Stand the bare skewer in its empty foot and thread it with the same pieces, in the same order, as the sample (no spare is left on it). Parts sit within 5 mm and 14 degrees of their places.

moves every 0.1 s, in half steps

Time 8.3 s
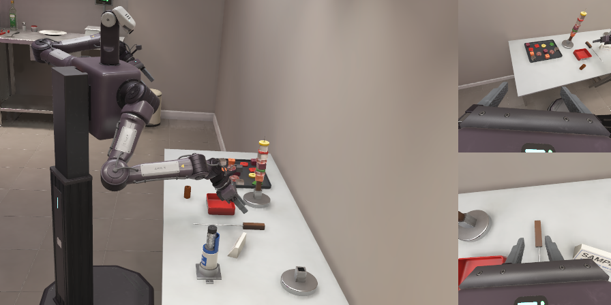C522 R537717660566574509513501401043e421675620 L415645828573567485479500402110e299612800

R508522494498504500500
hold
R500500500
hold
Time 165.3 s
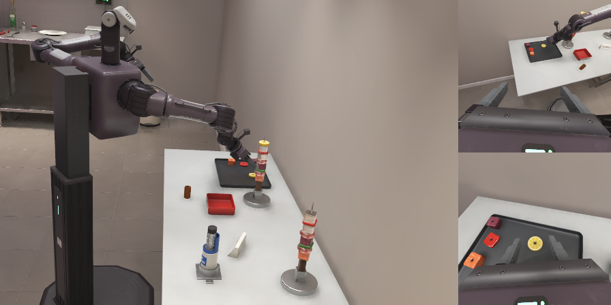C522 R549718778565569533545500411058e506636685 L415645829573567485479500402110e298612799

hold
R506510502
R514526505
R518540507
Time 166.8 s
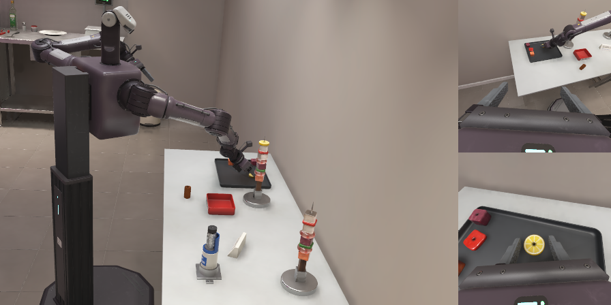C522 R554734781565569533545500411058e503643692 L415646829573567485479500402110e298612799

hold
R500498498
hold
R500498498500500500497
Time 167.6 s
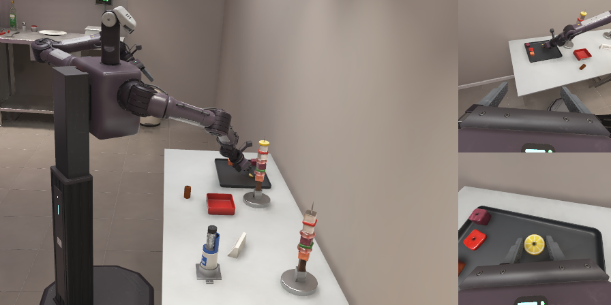C522 R553734781565569533545500411045e503643692 L415646829573567485479500402110e298612799

hold
R500500498502500500497
hold
R498500496500500500500
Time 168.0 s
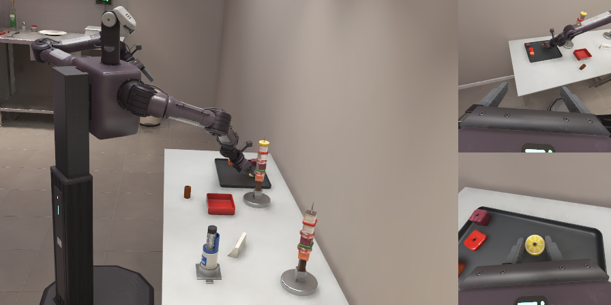C522 R554734781565568533545500411043e503643692 L415645829573567485479500402110e298612799

R498500496500500500497
hold
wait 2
R500484498
R498466498
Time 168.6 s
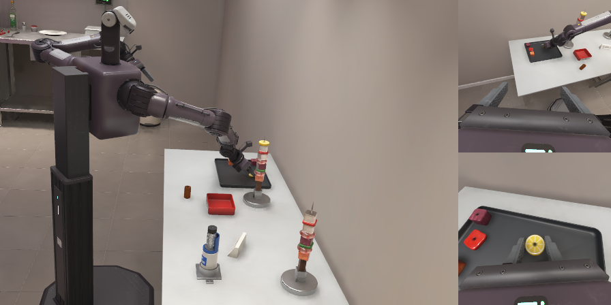C522 R553733781565569533545500411041e503643691 L415646829573567485479500402110e298612799

R494440498502498502500
R484420493504496504500
R473406489508494508500e516452455
R461402480509494512500
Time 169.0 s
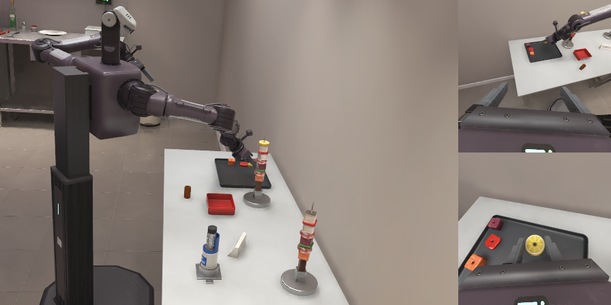C522 R551720780563569536547503412041e507635683 L415646829573567485479500402110e298612799

R453404470509492514500
R450410457511492515500
R451418443511494517500
R453426432509494516500
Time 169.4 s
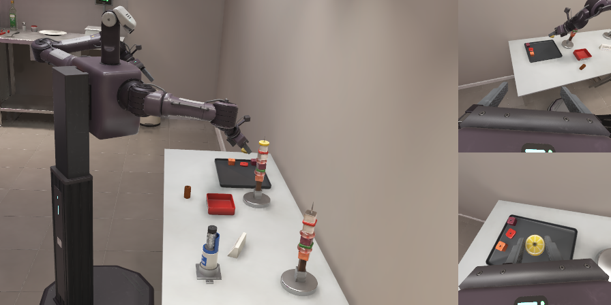C522 R539697771552573546551517416041e508627665 L415645829573567485479500402110e298611799

R458434422507496514500
R464442412505498514500
R471450404503500512500
R477454401504504510500
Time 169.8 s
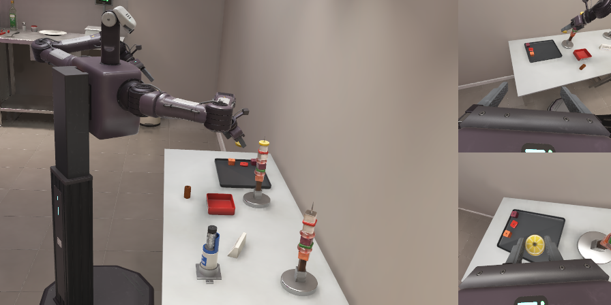C522 R531684753544575550551525418041e502623643 L415645829573567485479500402110e298611799

R483460397502504508500
R489464393500506508500
R493466392500508506500
R497468390500508504500
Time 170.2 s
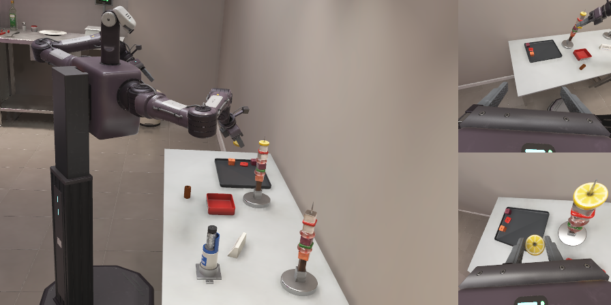C522 R529676730542577549546528416041e488622623 L415645828573567485479500402110e298612799

R502472388498508504500
R505474390496510504500e421518440
R509476390496510502500
R513476391496512500500
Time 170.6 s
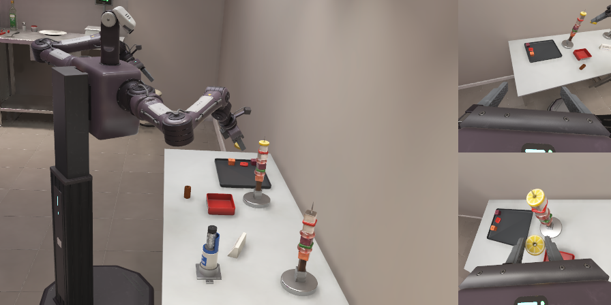C522 R530670706544578544539528412041e470625608 L415645828573567485479500402110e299612799

R516478389494512500500
R516480389494512500500
R520482389494514498500e435516477
R522482389494514496500e441502483
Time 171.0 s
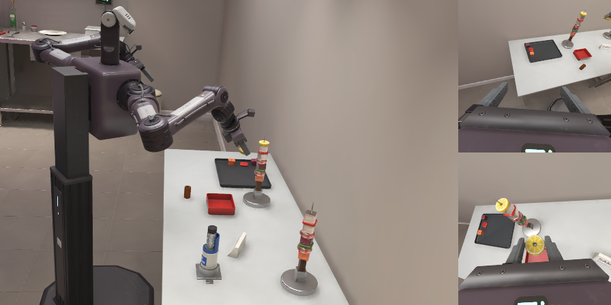C522 R534666681549579537531524408041e454629602 L415645828573567485479500402110e299612799

R522482389494514498500e443482485
R524482389494514498500e449472487
R525484391494514496500e454478492
R527484391492514494500e458476494
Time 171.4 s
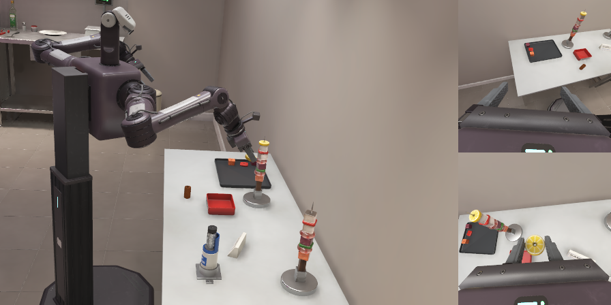C522 R539662657554580528521519404041e442625599 L415645828573567485479500402110e299612799

R530484389492516494500e464476494
R530486389492516494500
R531486391492516494500
R533488390492516494500
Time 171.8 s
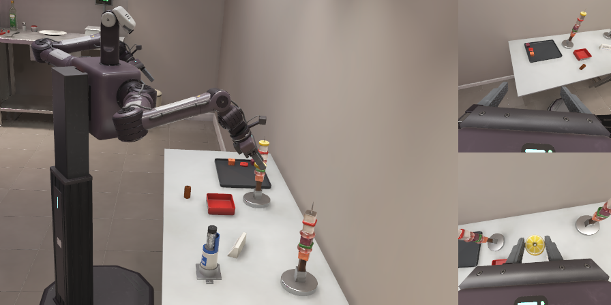C522 R546659633560578517511513401041e437620599 L415645828573567485479500402110e299612800

R535488390492518492500e498498500
R535488392492518492500e506504500
R535488394492516492500e512506501
R537490394492516492500e516502501
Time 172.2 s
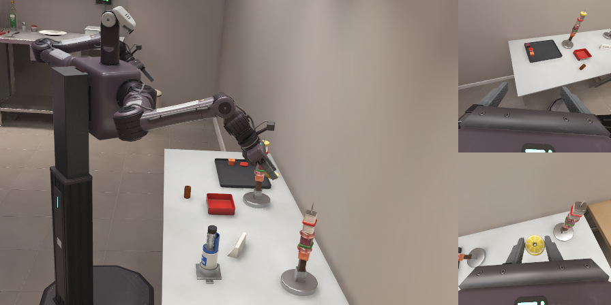C522 R555657609565575505499507400041e438620599 L415645828573567485479500402110e299612799

R541492394493518490500e518498501
R543492396493518490500e524494503 Le500500500
R543494404492516492500e532496504
R540498416492514492500 Le500502500
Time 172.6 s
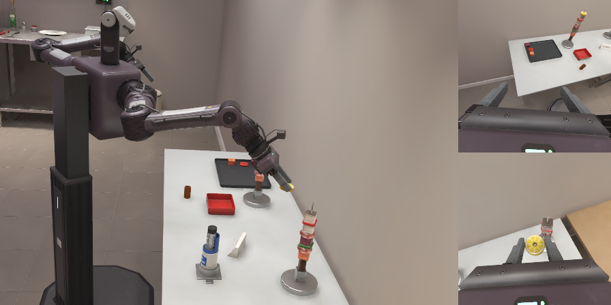C522 R564656586570571492487502401041e443620599 L415645828573567485479500402110e299611799

R533500444494510494500
R524504469496506496500
R511498489
R500498498
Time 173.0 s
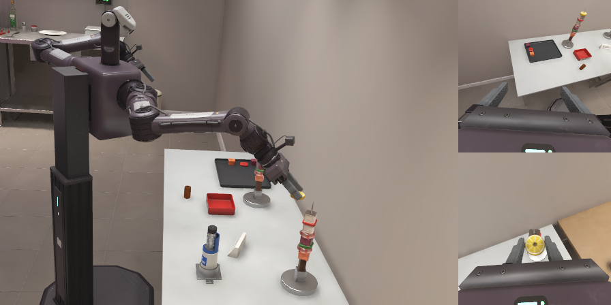C522 R570657577572569487482500402041e448620600 L415645828573567485479500402110e299612799

R496496502500502500500
hold
hold
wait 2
R496498502
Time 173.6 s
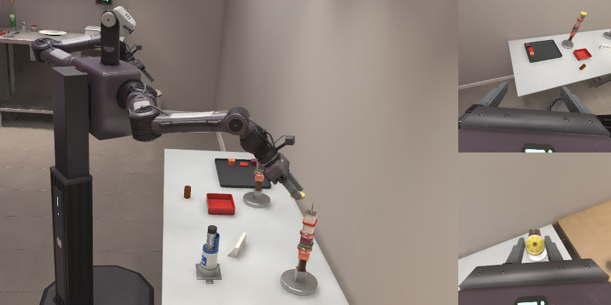C522 R570656577571569486481500402041e448620600 L415645828573567485479500402110e299612799

R494496506
hold
hold
hold
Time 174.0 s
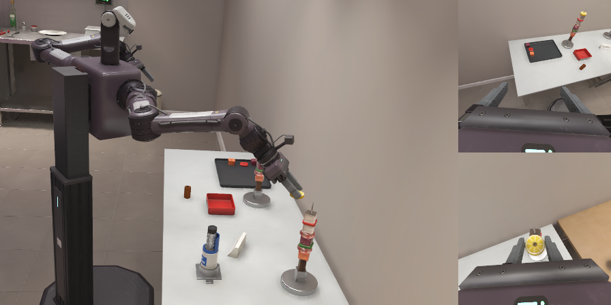C522 R570656578571569486481500402041e448620600 L415645828573567485479500402110e299612799

R510498496
R524498495
R534500496
R538500494
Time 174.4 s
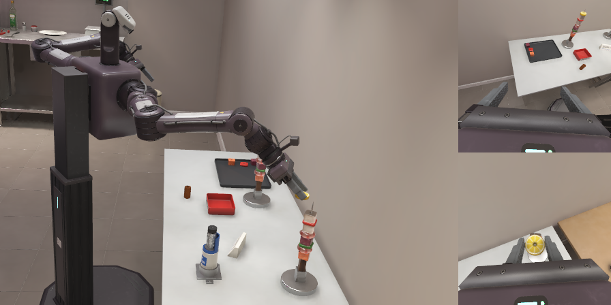C522 R575656577571569486481500402041e453619601 L415645828573567485479500402110e299612799

R534500492
R526500493
R516498497
R506498498
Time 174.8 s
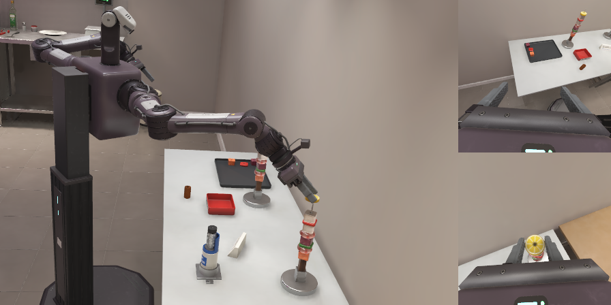C522 R582657576571569487481500402041e461618604 L415645828573567485479500402110e299612799

R500504500
R498510500
R498514500
R498518500
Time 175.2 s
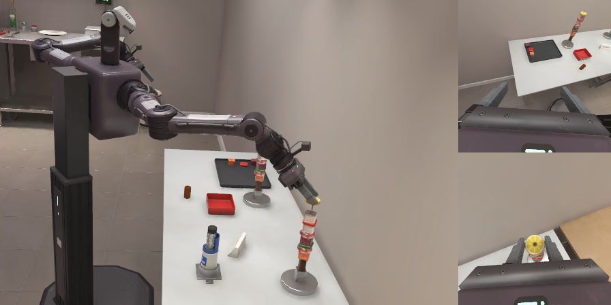C522 R582659575571569486481500402041e461619604 L415645828573567485479500402110e299612799

R496524500
R496528500
R496526502
R496520502
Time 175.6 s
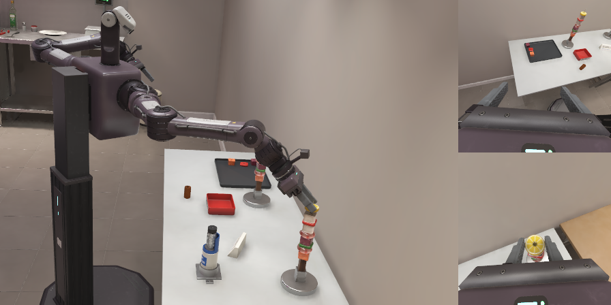C522 R582666575571569486481500402041e460620604 L415645828573567485479500402110e299612799

R496512500
R498506500
hold
R496498500
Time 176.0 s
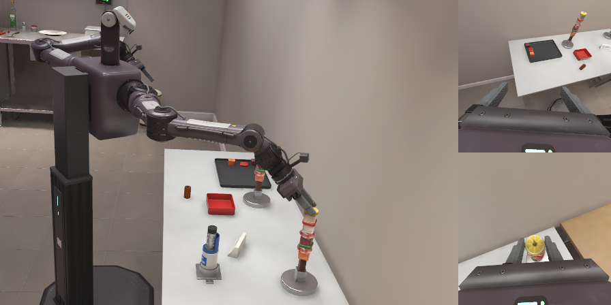C522 R582668575571569486481500402041e460620604 L415645828573567485479500402110e299612799

hold
hold
R498498500500500500514
hold
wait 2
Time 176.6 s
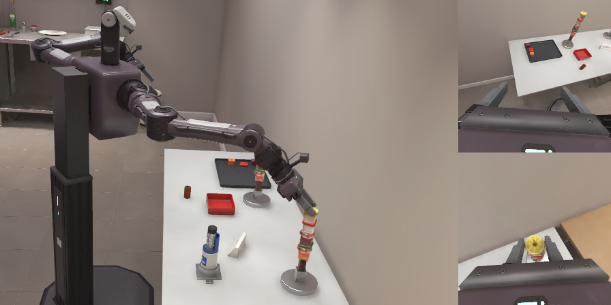C522 R582668575571569486481500402041e460620604 L415645828573567485479500402110e299612799

hold
hold
R494496502
R478490505
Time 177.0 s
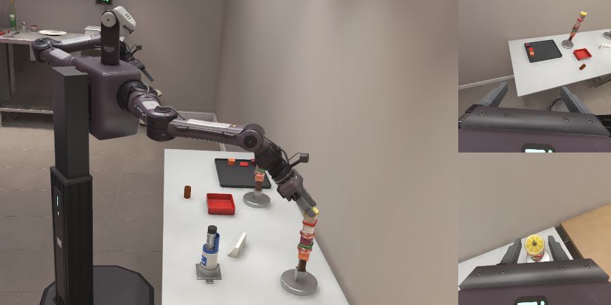C522 R582668575571569486481500402055e460620603 L415645828573567485479500402110e299612799

R458482508
R433470509
R418460504e419498482
R413450482500502498500e423500486
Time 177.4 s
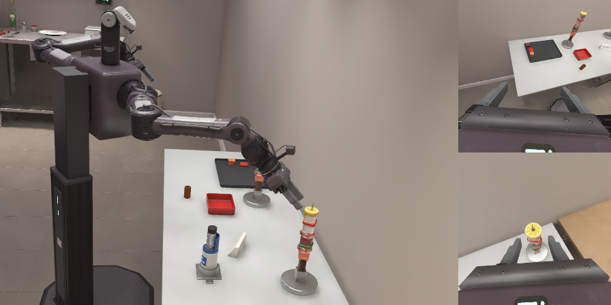C522 R569663577571569486481500402055e446619600 L415645828573567485479500402110e299612799

R418444460500504500500e434494493
R427450442
R439458435500504500500
R455468444500504500500
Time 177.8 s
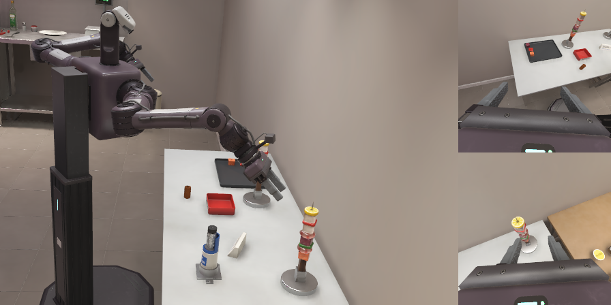C522 R554652565571568484478500402055e434617599 L415645828573567485479500402110e299612799

R470480460502504500500
R485488479500502500500
hold
hold
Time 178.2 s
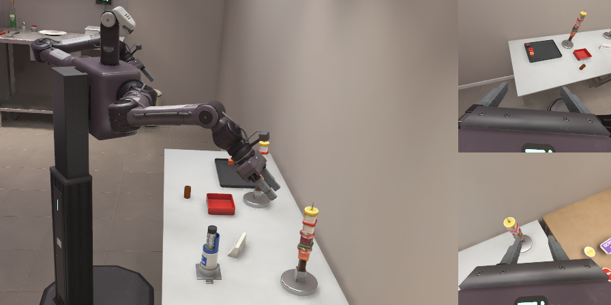C522 R550649560571568483477500403055e433615599 L415645828573567485479500402110e299612799

hold
hold
hold
hold
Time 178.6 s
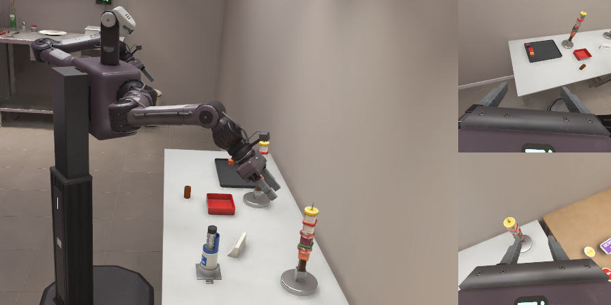C522 R550649560571568483476500403055e433615599 L415645828573567485479500402110e299612799

hold
hold
hold
hold
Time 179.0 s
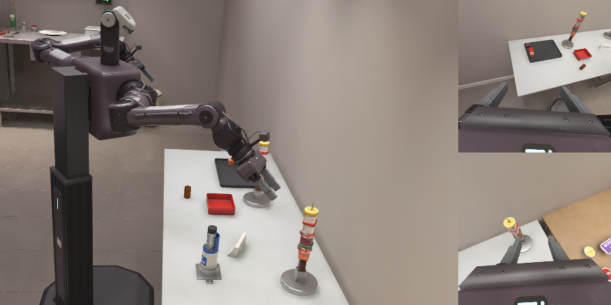C522 R550649560571568483476500403055e433615599 L415645828573567485479500402110e299612799

done
